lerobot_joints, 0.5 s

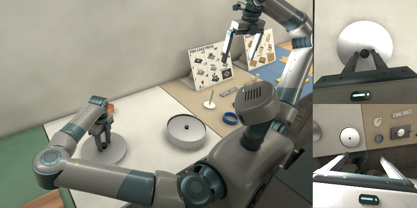R joints 163 46 -108 101 147 -115 81, 337 -277 474, 0 0 -100, -34 -94 0, 128. L joints 100 50 -98 105 96 -88 80, 591 288 40, -1 0 -100, 42 -91 0, 54. Torso joints 605. Camera -117 567 882, 60 -51 -61, -62 -78 5
{"right_j1.pos": 163.0, "right_j2.pos": 45.6, "right_j3.pos": -107.7, "right_j4.pos": 100.9, "right_j5.pos": 147.3, "right_j6.pos": -115.1, "right_j7.pos": 80.6, "right_grip.pos": 100, "left_j1.pos": 100.4, "left_j2.pos": 49.5, "left_j3.pos": -98.5, "left_j4.pos": 105.1, "left_j5.pos": 96.4, "left_j6.pos": -87.9, "left_j7.pos": 79.9, "left_grip.pos": 42, "t1.pos": 605.4}

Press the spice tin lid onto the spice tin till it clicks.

{"right_j1.pos": 163.0, "right_j2.pos": 45.6, "right_j3.pos": -107.7, "right_j4.pos": 100.9, "right_j5.pos": 147.4, "right_j6.pos": -115.1, "right_j7.pos": 80.7, "right_grip.pos": 100, "left_j1.pos": 100.0, "left_j2.pos": 49.7, "left_j3.pos": -98.6, "left_j4.pos": 105.4, "left_j5.pos": 95.9, "left_j6.pos": -87.5, "left_j7.pos": 80.0, "left_grip.pos": 11, "t1.pos": 605.4}
